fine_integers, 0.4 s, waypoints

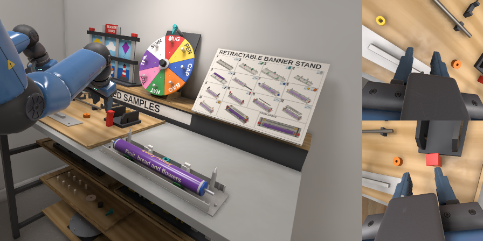R 597 121 1028, 44 43 -79, 31 -90 -31, 42. L 578 382 1023, 47 3 -88, 43 -88 20, 34. Base. Camera 106 -504 1258, 82 47 -32, 54 -83 15
59735,12107,102759,-26300,-3111,-7200,4209,57753,38173,102329,28724,7305,7298,3354,0,0,0

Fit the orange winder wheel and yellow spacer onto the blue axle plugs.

62183,24894,101861,-26183,-8479,-9841,4209,59333,48248,101902,30086,3887,11220,3354,11,8,-2
